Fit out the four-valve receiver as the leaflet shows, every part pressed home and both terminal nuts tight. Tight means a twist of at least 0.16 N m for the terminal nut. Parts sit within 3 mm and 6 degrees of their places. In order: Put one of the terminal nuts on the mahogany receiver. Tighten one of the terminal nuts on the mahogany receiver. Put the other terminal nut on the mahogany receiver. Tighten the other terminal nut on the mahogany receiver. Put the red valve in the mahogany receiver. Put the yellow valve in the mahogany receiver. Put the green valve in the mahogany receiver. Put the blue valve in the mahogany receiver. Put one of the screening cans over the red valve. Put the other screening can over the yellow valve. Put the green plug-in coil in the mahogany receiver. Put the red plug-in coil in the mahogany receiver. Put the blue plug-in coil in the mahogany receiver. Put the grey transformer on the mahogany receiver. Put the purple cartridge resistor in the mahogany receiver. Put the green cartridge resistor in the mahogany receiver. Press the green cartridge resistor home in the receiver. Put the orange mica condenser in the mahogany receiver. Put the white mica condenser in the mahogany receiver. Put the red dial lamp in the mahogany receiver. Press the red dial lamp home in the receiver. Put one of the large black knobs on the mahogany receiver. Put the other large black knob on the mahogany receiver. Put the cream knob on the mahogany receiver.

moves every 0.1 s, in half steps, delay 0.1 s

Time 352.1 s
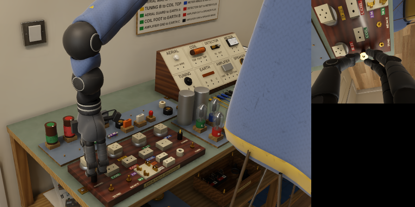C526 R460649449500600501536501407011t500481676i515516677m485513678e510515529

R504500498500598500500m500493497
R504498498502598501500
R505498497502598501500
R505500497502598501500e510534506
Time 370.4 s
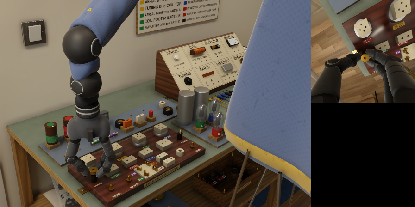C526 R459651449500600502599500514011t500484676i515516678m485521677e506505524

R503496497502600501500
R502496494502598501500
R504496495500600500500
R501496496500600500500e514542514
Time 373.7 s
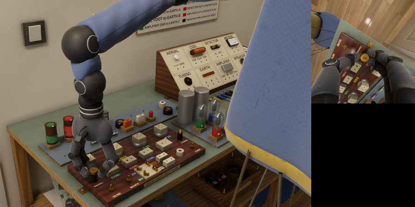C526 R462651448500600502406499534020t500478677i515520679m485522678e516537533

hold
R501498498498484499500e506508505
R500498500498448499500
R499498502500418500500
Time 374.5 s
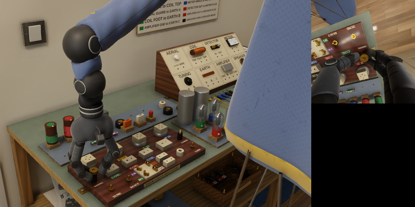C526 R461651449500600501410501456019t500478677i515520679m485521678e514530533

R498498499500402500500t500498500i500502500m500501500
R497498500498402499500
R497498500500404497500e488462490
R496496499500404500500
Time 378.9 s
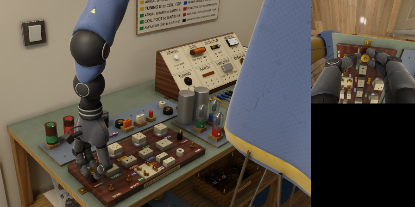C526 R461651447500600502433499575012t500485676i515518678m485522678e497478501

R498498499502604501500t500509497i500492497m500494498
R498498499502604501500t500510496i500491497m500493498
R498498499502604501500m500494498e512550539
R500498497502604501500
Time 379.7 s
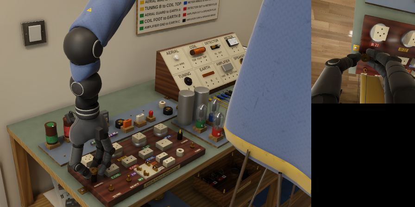C526 R459652448500600501573499569011t500485676i515517678m485521677e503499519

R504498498502602501500
R503498497500600500500e513546524
R503498497500600500500
R504498495502598501500
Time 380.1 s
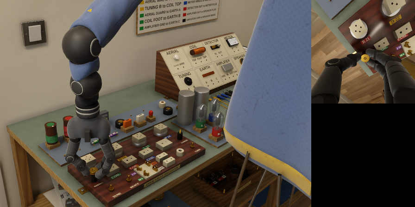C526 R459652449500600501600500499011t500485676i515517678m485521677e507509525

R504496495502598501500
R504498495502598501500e516542518
R502498494502600501500
R504496493502600501500
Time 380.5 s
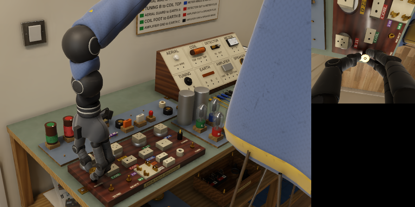C526 R460652450500600501573501431011t500485676i515517678m485521677e511518530

R504496493499600502500
R502498494499600502500e514540509
R501498493502600501500
R501496493502598501500
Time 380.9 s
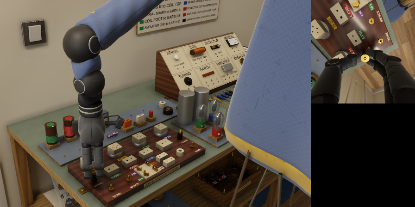C526 R461652450500600501506501400011t500484676i515516678m485520677e514527533

R501496493502596501500
R501498493502596501500m500496500e510534503
R499498492502596501500
R498496493502594501500
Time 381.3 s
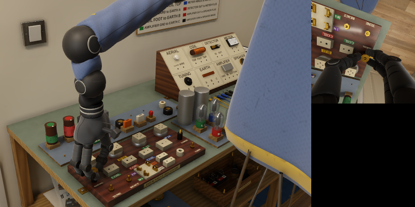C526 R462652449500600502438501422011t500485676i515516678m485521677e516535534

R498498493502592501500
R498498493502590501500e498498499
R498498493502588501500e493480499
R497498495502590501500
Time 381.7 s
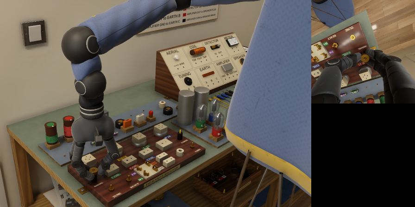C526 R462652448500600502402501480011t500485676i515516678m485520678e517540533

R497496495500584503500e507522501
R497498497499552502500
R498498499500518500500
hold
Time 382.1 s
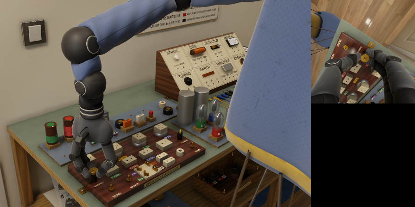C526 R462652448500600501406500535011t500484676i515516678m485520678e518542533

hold
R500498497500500500500
hold
hold
hold
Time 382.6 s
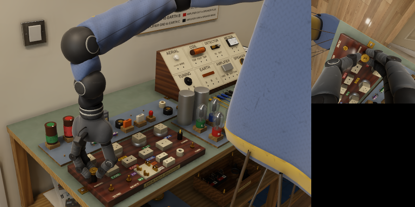C526 R462652447500600501407500537011t500485676i515516678m485521678e518542533

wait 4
Rt500510496i500493497m500496498
Rt500504498i500497499m500498499e499492502
Rt500499500i500501500m500501500e496482502
R498496499t500498500i500502500m500502500
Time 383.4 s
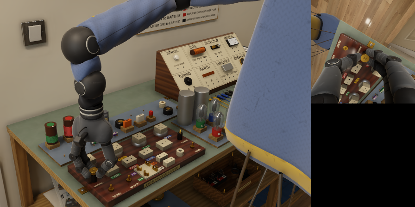C526 R462652447500600501407500536012t500484676i515517678m485521677e518541533

R500496500500498500500t500497500i500503500m500503500
Rt500497500i500504500m500504500
Rm500503500
R500498497m500499500
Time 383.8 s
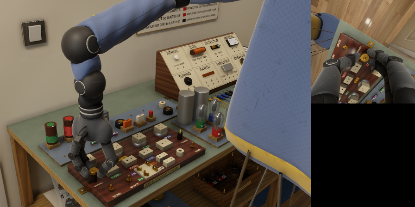C526 R462652448500600501407500536019t500480676i515521678m485524678e517539533

Rt500497500
Rt500497500i500501500e497488500
Rt500497500e494478500
hold
Re504514501
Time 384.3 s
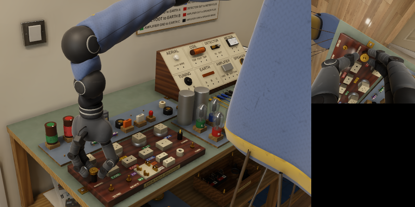C526 R461651448500600501407500536023t500477676i515522678m485523678e516536533

R501498498500472500500
R502500501500432500500
R502498501500410500500
R500498500498404499500
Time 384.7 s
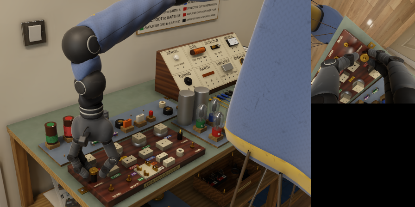C526 R461652448500600501401500512024t500476676i515523678m485523678e516536533

R499498502500404497500e490464497
R499498502500404500500
R497498500500404500500
R498498499498404499500e488462493
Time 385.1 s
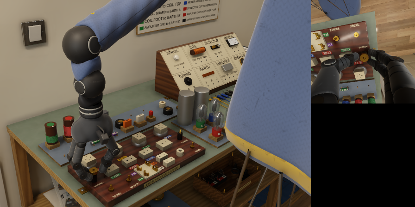C526 R461652449500600501417501444024t500476676i515523678m485523678e514529533

R497498500498404499500
R496496499500402500500
R498498499500402500500e488458490
R497498497498400499500
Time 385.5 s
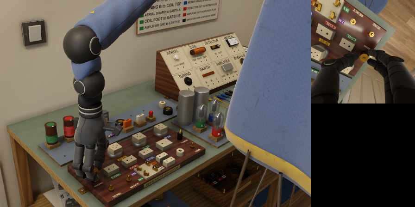C526 R461652449500600501476501403024t500476676i515523678m485523678e512521531

R497498497500400497500
R497498497501400498500
R497498495500400500500e484454479
R498498496498398499500
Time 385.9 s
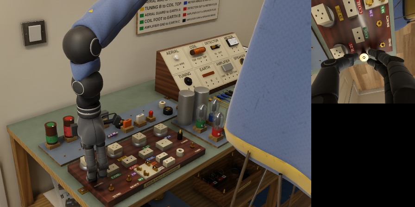C526 R460652449500600502549501413024t500476676i515523678m485523678e508512527

R500496494498400499500
R498498496498400499500e487454476
R500498494498400499500
R500498494498400499500
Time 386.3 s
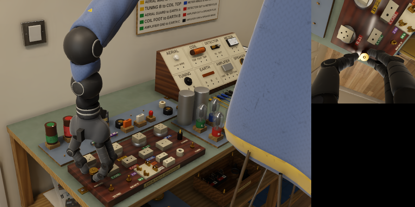C526 R459652448500600501596500471024t500476676i515523678m485523678e504501521

R502498494498398499500e486452467
R504498495500396500500
R503496497500396500500
R504498495498396499500
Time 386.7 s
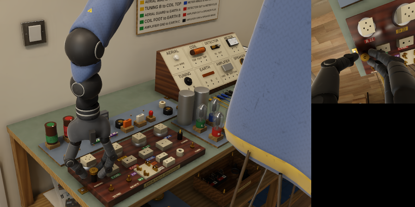C526 R459652447500600502589499546024t500476676i515523678m485523678e501490513

R504498495498394499500e486454454
R505498497498394499500
R505498497498396499500
R504498498498406499500e493478471
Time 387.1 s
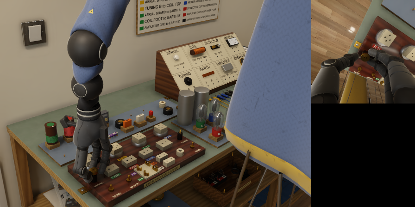C526 R460652447500600502529498596024t500476676i515523678m485523678e497480502

R503496500498412499500e500496497
R504496501498416499500e502504507
R504498501498416499500m500499501e502504507
R504498501500420500500e502506507
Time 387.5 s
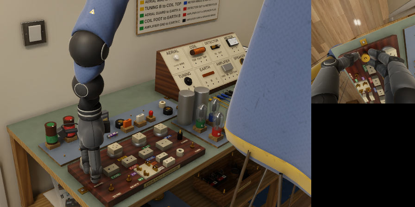C526 R461652447500600501463499593024t500476676i515523678m485523678e497477499

R503498500500450500500
hold
Rm500499499
hold
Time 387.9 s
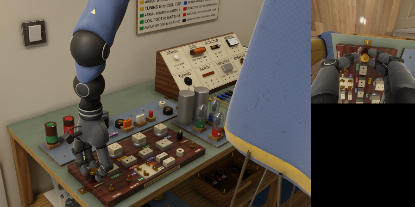C526 R461652447500600501430499572024t500476676i515523678m485523679e497477499

Rt500504500i500495500m500498499
Rt500505500m500499500
Rt500505500i500495500
Rt500505500i500499500
Rt500505500
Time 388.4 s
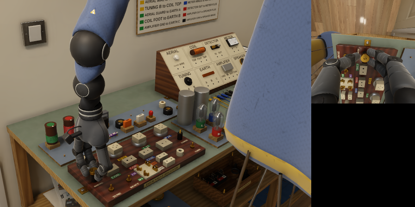C526 R461652447500600501431499572018t500481676i515520679m485523678e497477499

Rt500500499i500498499
Rt500507497i500491497m500492498
Rt500515493i500485494m500486495
R503498497500506500500t500521491i500482493m500482493
R503496497500544500500t500520491m500482493
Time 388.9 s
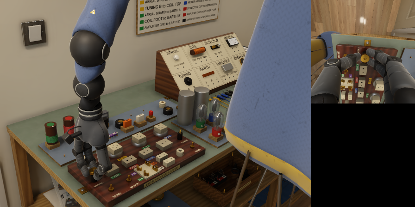C526 R461652447500600501431499572012t500484676i515517677m485522678e497477499

R500496497502584501500i500486495m500481493
R498496499502602501500
R501496498502606501500m500480492
R501496498502606501500
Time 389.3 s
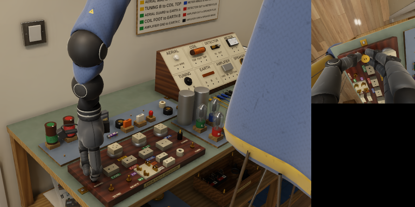C526 R460652447500600501475499597009t500486675i515514677m485522678e499484507

R501496498502606501500
R503496497502606501500e516548543
R503496497502606501500
R503496497502604501500
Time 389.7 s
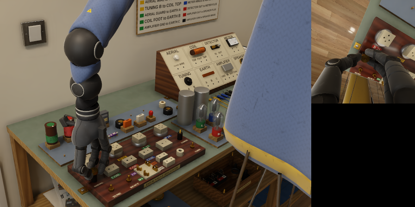C526 R459652448500600502551499586009t500486675i515514677m485522678e502495516

R504496498499602502500e517550533
R504496495499602502500
R504496495502602501500
R504496495502602501500
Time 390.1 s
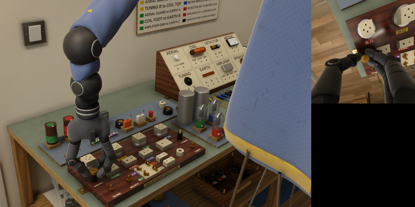C526 R459652449500600501597500526009t500485676i515514677m485522678e506505523

R504496495500602500500
R504496493500600500500e516542521
R504496493500602500500e514540517
R502496491502602501500
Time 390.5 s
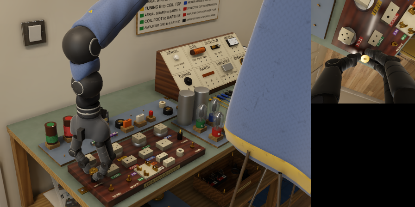C526 R460652450500600501588501453009t500485676i515513677m485521678e509515528

R501496493502600501500t500520490i500489496m500481493
R501496493500600503500
R501496493499600502500
R501496493500600500500e512536507
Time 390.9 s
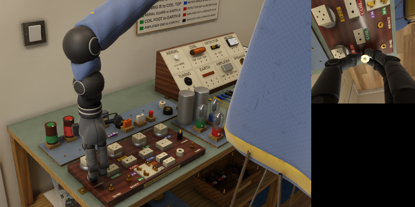C526 R460652450500600502541502409009t500485676i515513677m485521678e513524532

R499496492502590501500e504516501
R498496493502568501500e494484495
R497496495502550501500e491470495
R497496495500542500500e490462494
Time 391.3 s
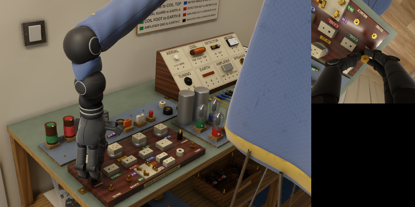C526 R461652449500600501470501405009t500485676i515513677m485521678e514527532

R497496495499542502500e492478494
R497496495502542501500
R495496496502542501500
R495496496499542502500
